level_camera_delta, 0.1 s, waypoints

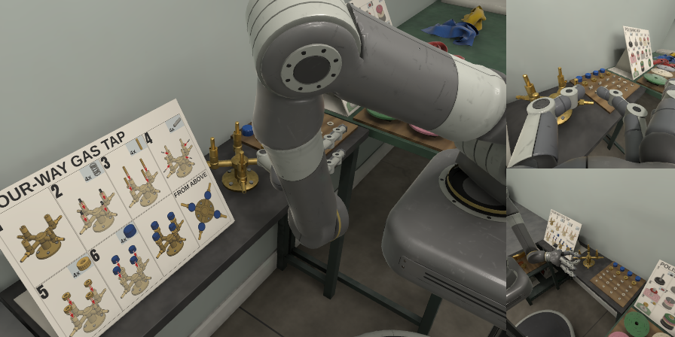R 70 583 844, -14 13 98, 99 -3 14, 20, tips 0 -23 176, 30 124 157, 0 21 178, -30 124 157. Base. Camera 727, 0 61 79, 100 0 0

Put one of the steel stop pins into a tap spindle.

R520514511501494503501t500499500i500500500m500500500r500500501 B500500500
